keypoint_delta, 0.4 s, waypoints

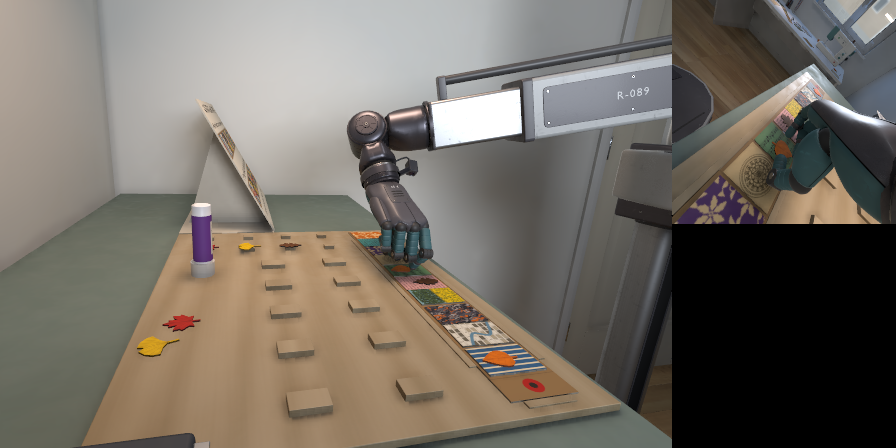R 120 223 591, 1 100 -1, 42 -2 -91, 13, tips 17 25 104, 17 70 105, 6 37 87, -8 32 78, -18 33 71. Base. Camera 1100, 1 26 97, 100 -5 0

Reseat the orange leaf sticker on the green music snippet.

R500504498502499497499500505t500500501i500500500m500500500r500500499l501500500 B500500500
